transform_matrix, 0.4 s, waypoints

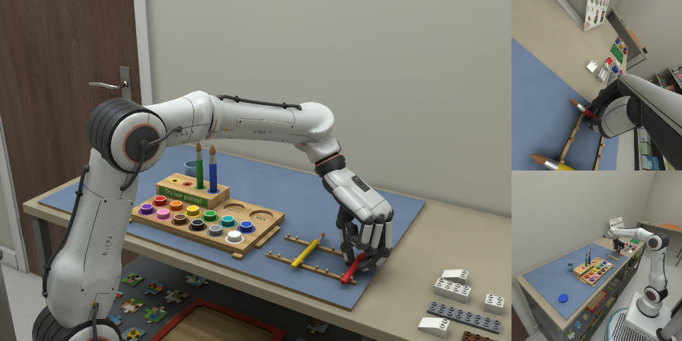R 493 -368 33, -18 2 -98, -11 -99 0, 10, tips 21 50 177, 34 81 178, 9 81 178, -14 57 93, -31 55 84. Base. Camera -509 -579 677, 84 37 -41, 41 -91 1
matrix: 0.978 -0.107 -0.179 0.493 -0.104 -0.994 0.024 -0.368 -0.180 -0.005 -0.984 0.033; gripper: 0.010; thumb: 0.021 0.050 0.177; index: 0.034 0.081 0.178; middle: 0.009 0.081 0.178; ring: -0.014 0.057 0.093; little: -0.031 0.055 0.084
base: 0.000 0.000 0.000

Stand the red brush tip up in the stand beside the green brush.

matrix: 0.977 -0.111 -0.180 0.493 -0.108 -0.994 0.025 -0.367 -0.182 -0.005 -0.983 0.035; gripper: 0.000; thumb: 0.023 0.070 0.170; index: 0.032 0.072 0.175; middle: 0.008 0.071 0.174; ring: -0.014 0.057 0.086; little: -0.029 0.057 0.078
